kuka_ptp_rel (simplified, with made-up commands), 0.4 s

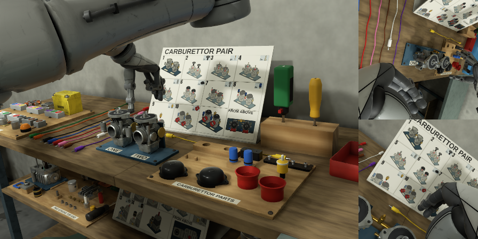R joints 94 38 -76 99 -120 81 -96, 623 18 981, 4 1 -100, 100 -1 4, 100, tips 9 -9 133, 23 110 135, 6 105 136, -11 43 71. L joints 52 65 -42 52 -38 112 -129, 576 361 1089, -58 -80 18, -27 39 88, 22, tips 15 -31 134, 25 -69 136, 6 -70 135, -11 -70 131. Torso joints 661. Base. Camera -33 -636 1204, 74 60 -30, 61 -79 -8

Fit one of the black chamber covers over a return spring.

R: PTP_REL {A1 -0.21, A2 1.34, A3 0.00, A4 1.77, A5 0.04, A6 0.11, A7 0.43}
R: GRIP(93.9)
R: SET_thumb({thumb_x 1.1, thumb_y 7.0, thumb_z 0.9})
R: SET_index({index_x -0.3, index_y -7.3, index_z 1.1})
R: SET_middle({middle_x -0.5, middle_y -8.6, middle_z 1.0})
L: PTP_REL {A1 -0.02, A2 0.03, A3 0.03, A4 0.13, A5 0.01, A6 -0.07, A7 0.08}
L: GRIP(22.0)
